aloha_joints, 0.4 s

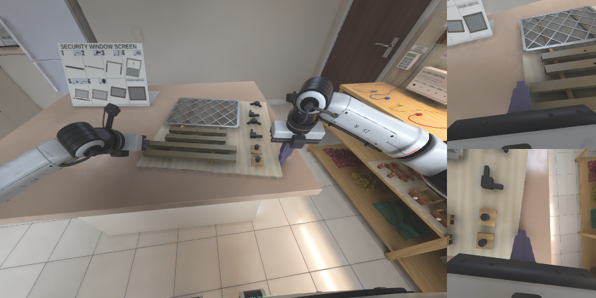R joints 68 47 -61 108 -112 103 64, 485 -248 915, 17 -8 -98, -19 -98 4, 0. L joints 53 55 -56 110 -140 64 44, 606 258 920, 72 -8 -69, -14 -99 -4, 0. Torso joints 344. Base. Head -5 45. Camera 150 -7 1315, 70 -6 -71, -9 -100 0
[0.918, 0.965, -0.981, 1.928, -2.449, 1.123, 0.761, 0.00, 1.182, 0.819, -1.073, 1.880, -1.953, 1.805, 1.110, 0.00, 0.344, 0.000, 0.000, 0.000, -0.087, 0.786]

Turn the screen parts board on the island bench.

[0.982, 0.967, -0.994, 1.680, -2.049, 0.885, 0.238, 0.00, 1.325, 0.746, -1.285, 2.113, -1.835, 1.793, 1.713, 0.00, 0.343, 0.000, 0.000, 0.000, -0.084, 0.786]
